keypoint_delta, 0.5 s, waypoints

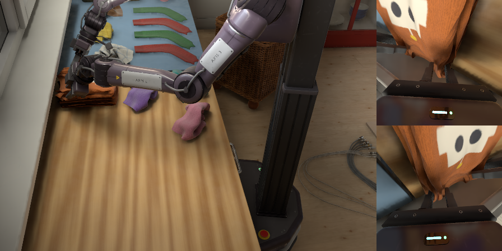R -420 887 1355, -44 75 -49, 12 -50 -86, 28. L -401 888 1219, -55 75 36, 12 50 -86, 28. Base. Camera 1717, 2 65 76, 100 -3 0

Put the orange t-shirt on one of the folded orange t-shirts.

R538405524553532541555544525 L541406489560531477558542492 B500500500
